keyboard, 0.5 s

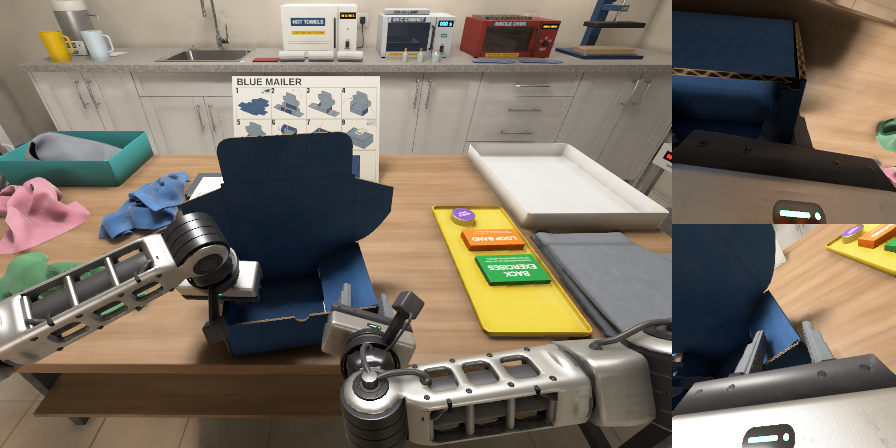R 45 400 345, 4 30 95, 96 27 -12, 51. L -175 445 373, -3 93 36, -100 -4 0, 13. Base. Camera 1271, 0 59 80, 100 0 0

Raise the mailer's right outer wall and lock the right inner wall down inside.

R> a1 f21 w6 k25 q7 l11 x11 L> w11 x13
